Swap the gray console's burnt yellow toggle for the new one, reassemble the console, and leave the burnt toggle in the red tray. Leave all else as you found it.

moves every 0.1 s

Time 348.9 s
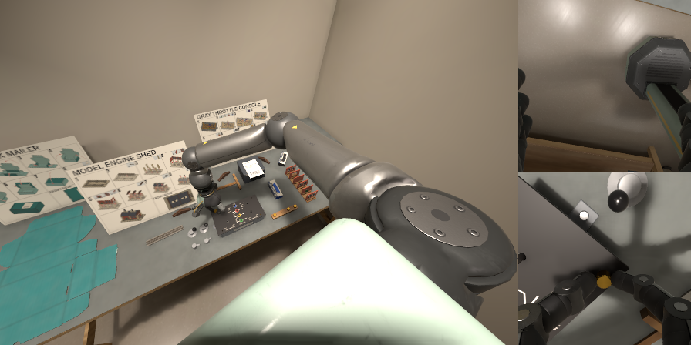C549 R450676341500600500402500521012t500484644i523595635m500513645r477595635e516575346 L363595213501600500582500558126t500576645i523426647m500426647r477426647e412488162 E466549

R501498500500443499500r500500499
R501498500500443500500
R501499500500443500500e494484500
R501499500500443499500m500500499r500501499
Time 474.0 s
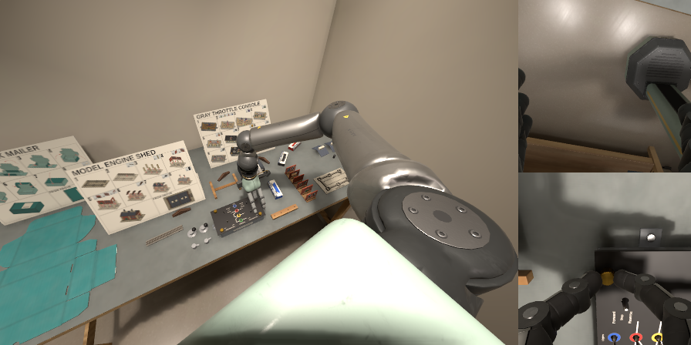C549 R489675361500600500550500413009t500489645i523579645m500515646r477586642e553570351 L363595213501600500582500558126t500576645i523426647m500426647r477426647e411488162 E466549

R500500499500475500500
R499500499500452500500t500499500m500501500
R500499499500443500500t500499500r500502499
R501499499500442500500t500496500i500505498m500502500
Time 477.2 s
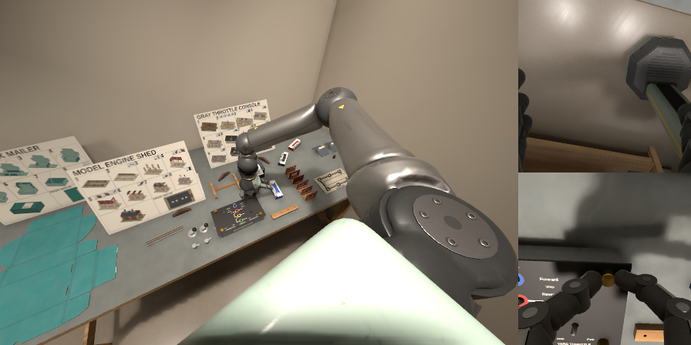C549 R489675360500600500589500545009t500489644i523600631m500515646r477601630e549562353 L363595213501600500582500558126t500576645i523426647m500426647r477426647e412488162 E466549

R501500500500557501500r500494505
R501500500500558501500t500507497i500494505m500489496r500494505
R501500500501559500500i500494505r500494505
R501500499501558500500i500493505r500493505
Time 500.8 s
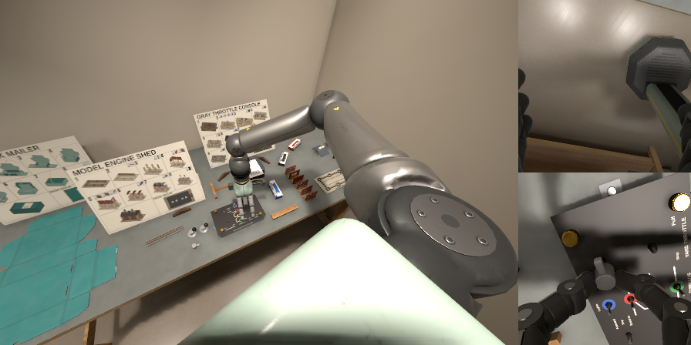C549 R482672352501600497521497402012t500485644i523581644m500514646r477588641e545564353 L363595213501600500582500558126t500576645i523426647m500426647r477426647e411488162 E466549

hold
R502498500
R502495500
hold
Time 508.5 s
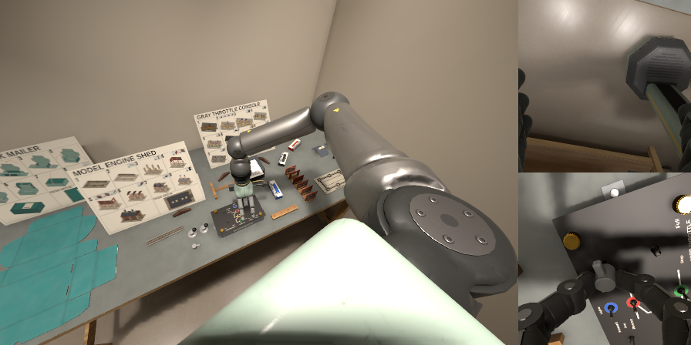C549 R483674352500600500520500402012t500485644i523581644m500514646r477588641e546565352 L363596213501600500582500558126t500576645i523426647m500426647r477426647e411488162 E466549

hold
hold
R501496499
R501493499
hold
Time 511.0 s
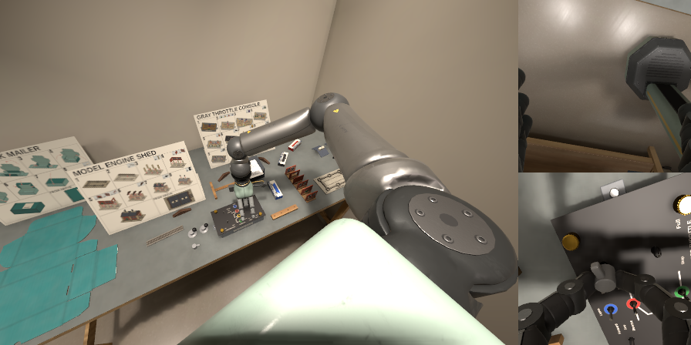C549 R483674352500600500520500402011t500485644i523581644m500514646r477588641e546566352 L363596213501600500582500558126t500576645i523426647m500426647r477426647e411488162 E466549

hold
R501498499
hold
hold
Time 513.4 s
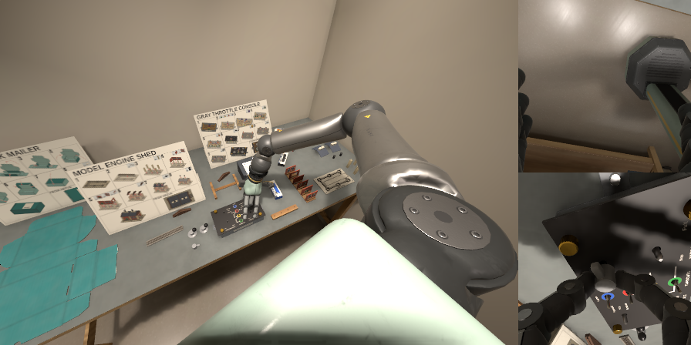C549 R483675353470595487524494403011t500485644i523581644m500514646r477588641e568569349 L363596213501600500582500558126t500576645i523426647m500426647r477426647e411488162 E466549

R501502499
R501501499
hold
hold
Rt500508497m500486494
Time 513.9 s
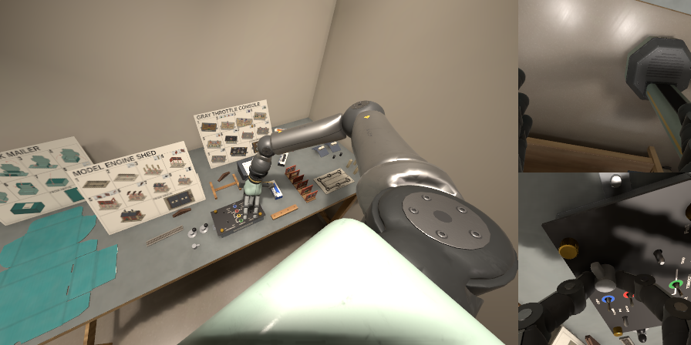C549 R484675353470595487524494403011t500485644i523581644m500514646r477588641e568569349 L363596213501600500582500558126t500576645i523426647m500426647r477426647e411488162 E466549

Rt500503499m500495498r500501500
Rt500499500m500501500
hold
Rt500499500
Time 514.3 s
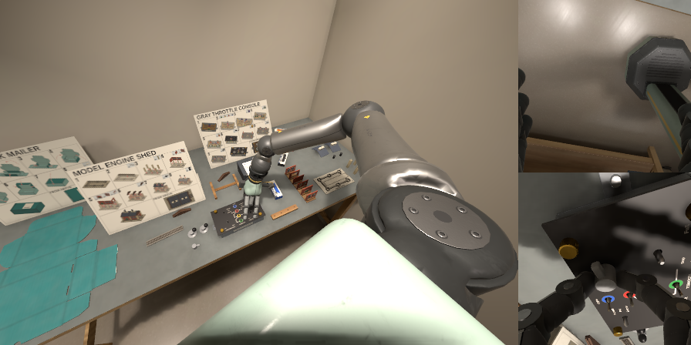C549 R484675353470595487524494403015t500484644i523581644m500516646r477588641e568569349 L363596213501600500582500558126t500576645i523426647m500426647r477426647e411488162 E466549

Rt500499500m500501500r500499501
Rt500497500m500502500
Rt500494500i500507496m500505500r500504497
Rt500494500i500512493m500505500r500508494
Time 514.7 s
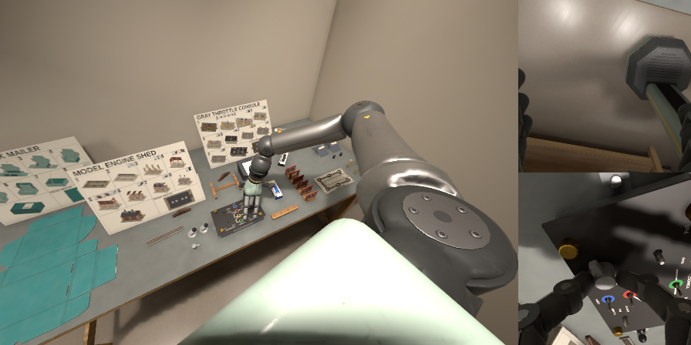C549 R484675353470595487524494403019t500481644i523582644m500518646r477588641e568569349 L363596213501600500582500558126t500576645i523426647m500426647r477426647e411488162 E466549

Ri500516489r500510493
R501499499501499499500i500513490
R500498499504497491500i500508493r500505496e476492507
R500497498506494482500i500507494m500500501r500506495
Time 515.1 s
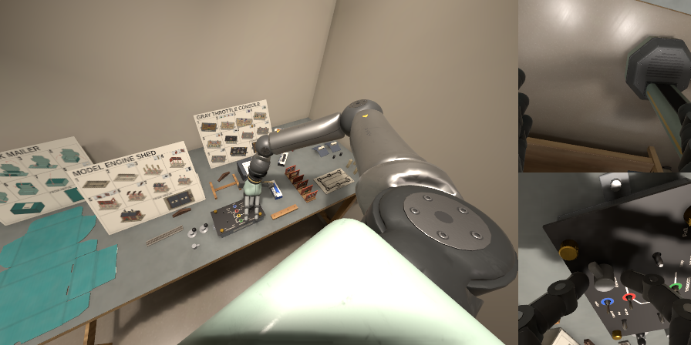C549 R484675353473595488525495403027t500477644i523595636m500522646r477596635e564568350 L363596213501600500582500558126t500576645i523426647m500426647r477426647e411488162 E466549

R499496499508493480500r500506495
R499496499507494482500
R500497499505496489500i500506495
R501498499502499496500i500503498
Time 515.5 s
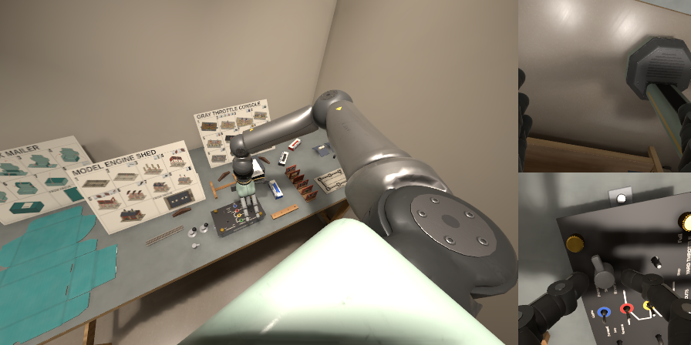C549 R484674352499600496533497406027t500477644i523598633m500522647r477602630e547564353 L363595213501600500582500558126t500576645i523426647m500426647r477426647e412488162 E466549

Ri500504496
hold
R501500500500499500500
R500501500500496500500
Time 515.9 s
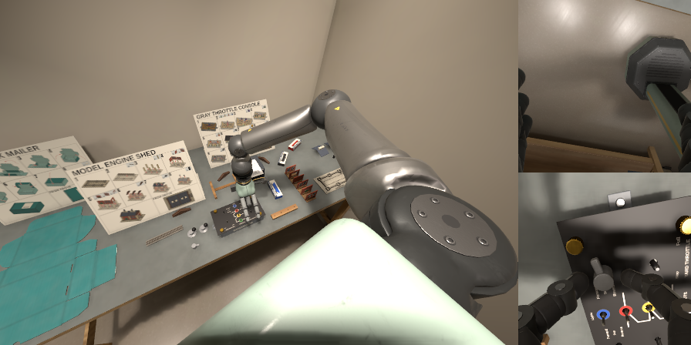C549 R484674353501600497534497406027t500477644i523602630m500522647r477602630e546564353 L363595213501600500582500558126t500576645i523426647m500426647r477426647e411488162 E466549

R500501499500493500500
R501501498500495500500
hold
hold
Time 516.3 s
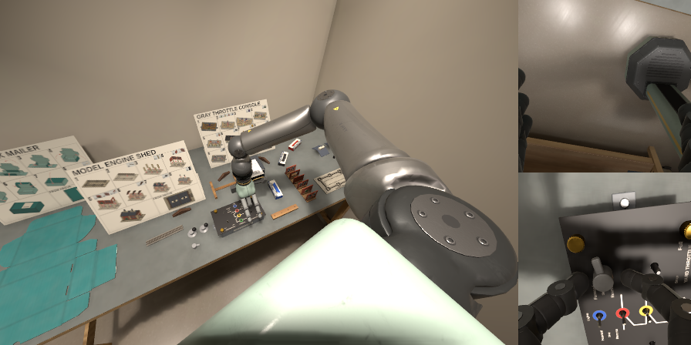C549 R484674352501600497540497408027t500477644i523602629m500522647r477602630e546564353 L363595213501600500582500558126t500576645i523426647m500426647r477426647e412488162 E466549

Rt500501501m500497500
R501499500t500504501m500494500
hold
Rt500505500m500494500
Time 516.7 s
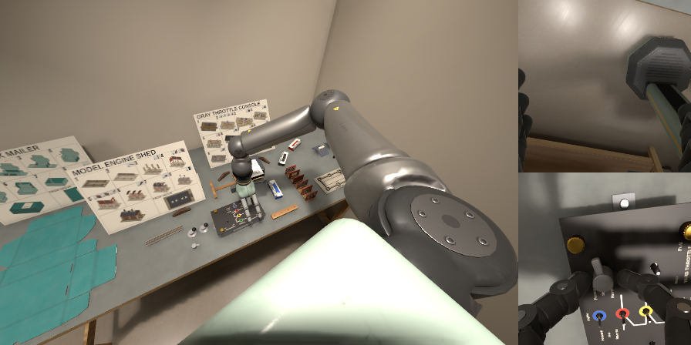C549 R484674352501600497540497408022t500478645i523602629m500518647r477602630e545564353 L363595213501600500582500558126t500576645i523426647m500426647r477426647e411488162 E466549

Rt500506500m500494500
Rt500506500m500494500
Rt500501499m500498499
Rt500505498i500498502m500491496r500499500
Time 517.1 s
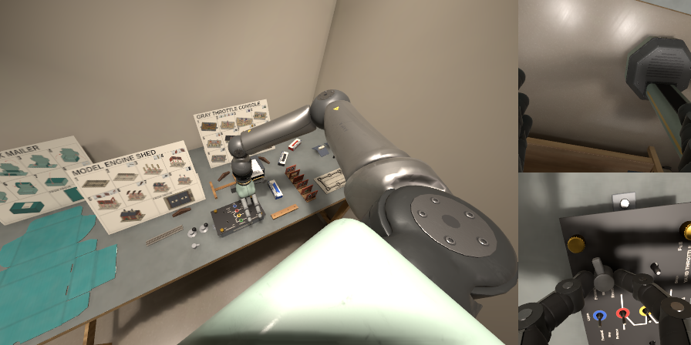C549 R484674352501600497540497408014t500483646i523602629m500514648r477602630e546564353 L363595213501600500582500558126t500576645i523426647m500426647r477426647e412488162 E466549

Rt500509496i500496504m500483492r500496503
Rt500513494i500494505m500480490r500494505
Ri500494505m500481491r500494505
Rt500513495i500494505r500494505
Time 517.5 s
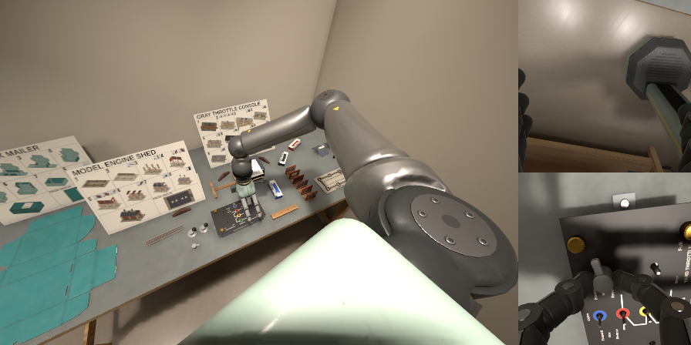C549 R484674352501600497540497408012t500483645i523598633m500512646r477598633e546564353 L363595213501600500582500558126t500576645i523426647m500426647r477426647e412488162 E466549

Ri500494505r500494505
Ri500493505r500493505
hold
R501499499500501500500
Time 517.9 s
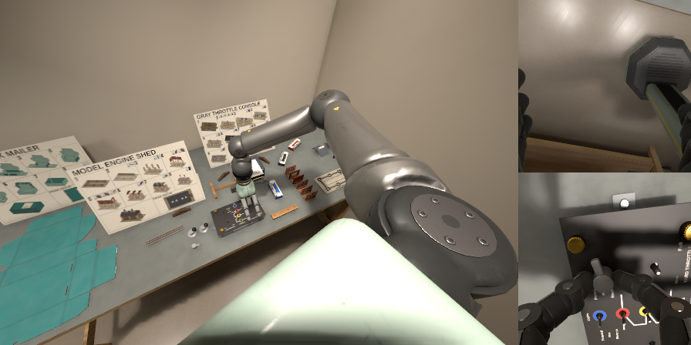C549 R484674352501600497540497408012t500483645i523590639m500513646r477590639e546564353 L363595213501600500582500558126t500576645i523426647m500426647r477426647e412488162 E466549

R501499499500509500500i500496502r500496502
R501500499500515500500i500495503r500496502
R501502500502512501500i500495503r500496502
R501503500503506501500i500495503r500495502
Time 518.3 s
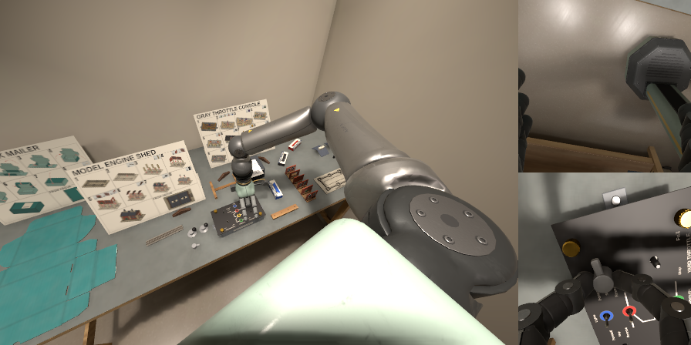C549 R484675352501600498525498403012t500483645i523585642m500513646r477585642e546565352 L363595213501600500582500558126t500576645i523426647m500426647r477426647e412488162 E466549

R501502499502502501500
Ri500498501r500495502
Rr500496502
hold
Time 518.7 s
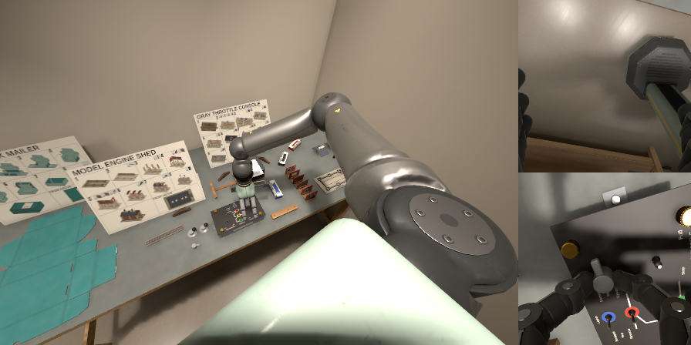C549 R484675352500600500523500403012t500483645i523582644m500513646r477580644e547565353 L363595213501600500582500558126t500576645i523426647m500426647r477426647e411488162 E466549

hold
R501498499
R502496499
hold
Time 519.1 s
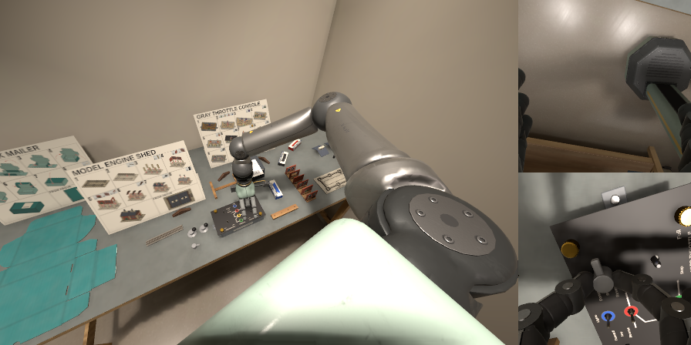C549 R484675352500600500523500403012t500483645i523582644m500513646r477578645e547565352 L363595213501600500582500558126t500576645i523426647m500426647r477426647e411488162 E466549

R501498500
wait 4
R501497500
hold
hold
R501499500
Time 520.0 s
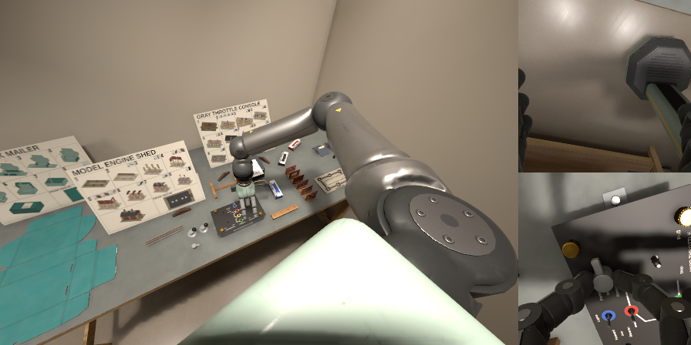C549 R485674352500600500524500403012t500483645i523582644m500513646r477578645e547565352 L363595213501600500582500558126t500576645i523426647m500426647r477426647e412488162 E466549

R501500499t500510496i500499500m500486494
R501500499t500503499i500499500m500495498
Rt500499500i500501500m500501500
Ri500501500
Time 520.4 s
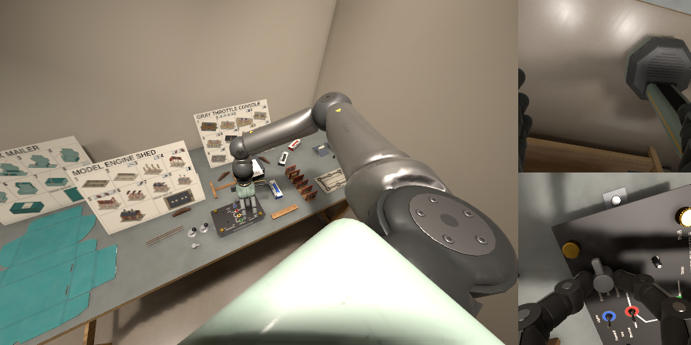C549 R484675352500600500523500403014t500483645i523581644m500514646r477578645e547565352 L363595213501600500582500558126t500576645i523426647m500426647r477426647e411488162 E466549

Rt500499500
Rt500499500m500500499
Rt500497500m500502500
Rt500492500i500507496m500508500r500508496
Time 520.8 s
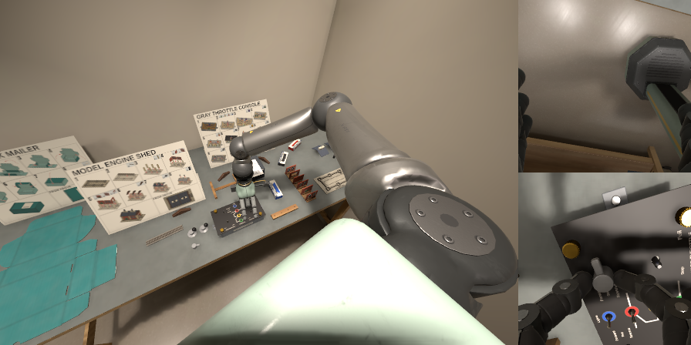C549 R484675352500600500523500403017t500481645i523582644m500515646r477578645e547565352 L363595213501600500582500558126t500576645i523426647m500426647r477426647e412488162 E466549

Ri500513491m500509500r500515491
Rt500495500i500514490m500507500r500519488
Rt500499500i500513490m500503500r500515490
Ri500510492r500511492
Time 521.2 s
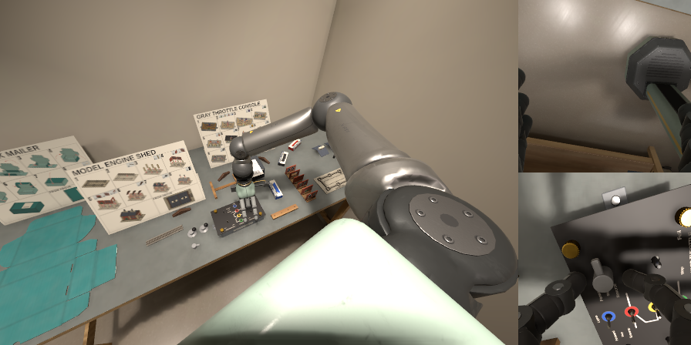C549 R484675352500600500524500403031t500475645i523597634m500523646r477597634e547565352 L363595213501600500582500558126t500576645i523426647m500426647r477426647e411488162 E466549

Rr500506495
Ri500504497r500504497
Rr500503498
hold
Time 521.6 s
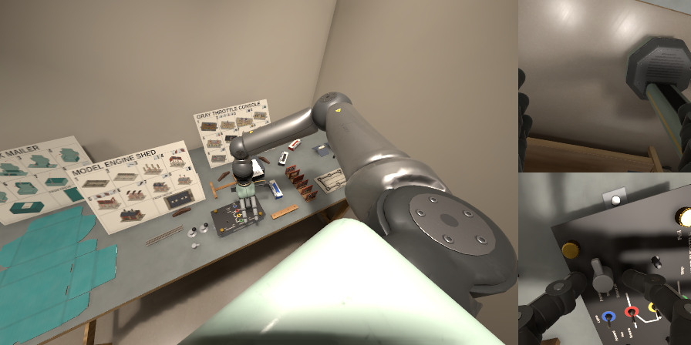C549 R484675352500600500524500403031t500475645i523603629m500523646r477603629e547565352 L363595213501600500582500558126t500576645i523426647m500426647r477426647e411488162 E466549

hold
hold
hold
R501500499
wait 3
R499486498
R494475494
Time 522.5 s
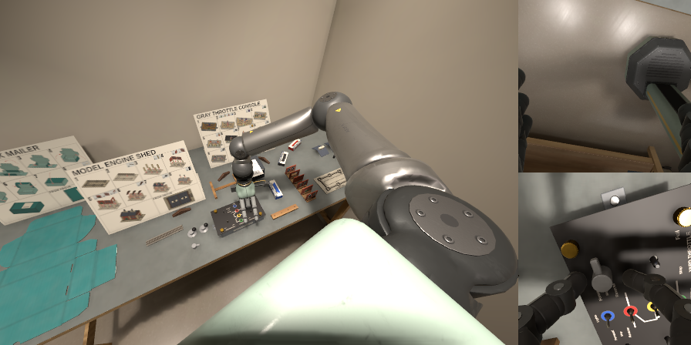C549 R484673352500600500524500403031t500475645i523602629m500523646r477603629e547564352 L363595213501600500582500558126t500576645i523426647m500426647r477426647e411488162 E466549

R481479483501498500500
R469490471500497500500e464496500
R461496464500496500500 Le498500502
R460498464500496500500
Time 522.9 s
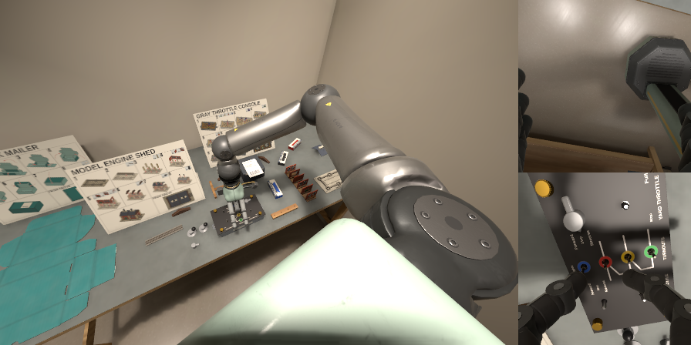C549 R472666341500600500527500404031t500475645i523602629m500523646r477603629e535561352 L363594213501600500582500558126t500576645i523426647m500426647r477426647e412488162 E466549

R460500463500496500500
R461501463500496500500
R462499464500496500500
R461499463500496500500
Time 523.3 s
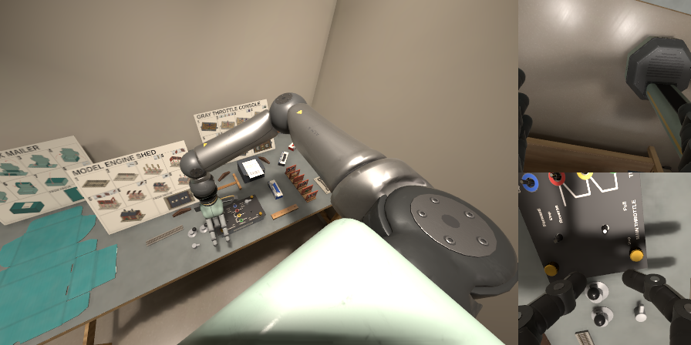C549 R457667327500600500532500405031t500475645i523602629m500523646r477603629e516564347 L363595213501600500582500558126t500576645i523426647m500426647r477426647e412488162 E466549

R461499463500496501500
R462501464500496501500
R468509469500497500500
R474517475500498500500
